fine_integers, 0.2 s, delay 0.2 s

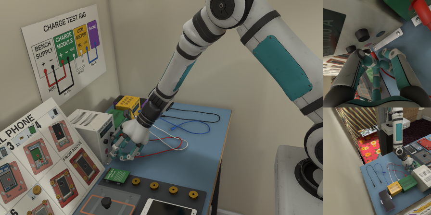R 682 -126 36, 53 39 -75, -84 15 -52, 0, tips 0 -1 128, 17 -6 147, 9 9 132, -9 7 133, -18 -6 147. Base. Camera 272 520 647, 30 -81 -50, -94 -33 -4
68221,-12621,3564,-16874,17435,-1272,0,0,-52,12758,1743,-595,14656,903,854,13200,-852,670,13330,-1761,-576,14705,0,0,0

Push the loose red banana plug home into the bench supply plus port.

68438,-12775,3815,-16745,17725,-1322,0,0,134,12616,1697,-518,14619,319,430,12632,25,48,12600,-1731,-562,14690,21,7,4
